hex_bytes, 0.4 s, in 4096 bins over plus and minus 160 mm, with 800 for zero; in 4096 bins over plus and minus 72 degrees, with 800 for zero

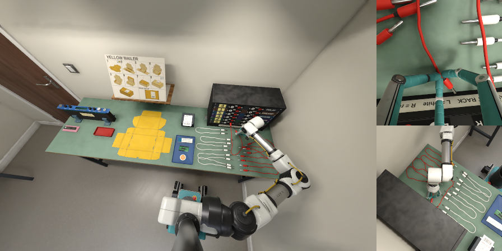R 449 1012 505, -1 98 22, -75 -15 64, 0, tips 0 -2 199, 9 6 199, -5 3 200. Base. Camera 1862, -1 86 51, 100 1 0

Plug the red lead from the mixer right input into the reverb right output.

7766113828F96D58A2C24800800800800800800800800800800800800
